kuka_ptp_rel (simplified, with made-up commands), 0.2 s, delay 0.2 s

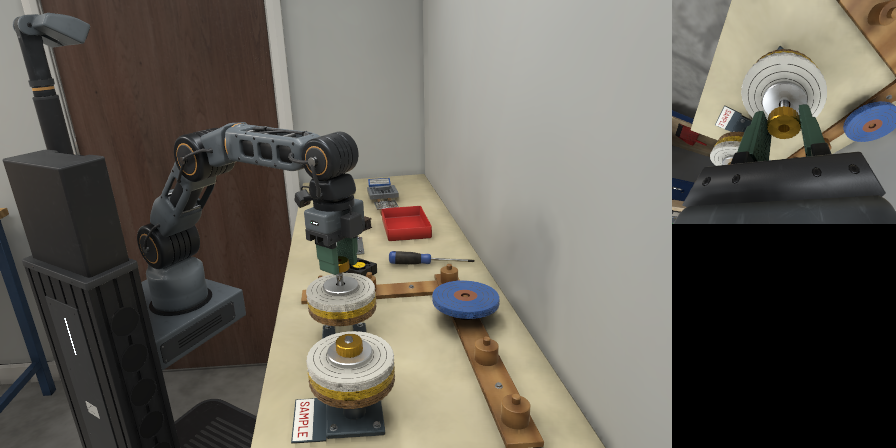R joints 95 35 57 0 88 4, 16 -544 164, 0 0 -100, 99 -15 0, 37. Torso joints 376. Base. Camera -638 -1021 535, 76 55 -35, 56 -82 -8

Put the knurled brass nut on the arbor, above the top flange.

PTP_REL {A1 0.05, A2 -0.11, A3 1.26, A4 0.01, A5 -1.15, A6 -0.04}
GRIP(29.4)
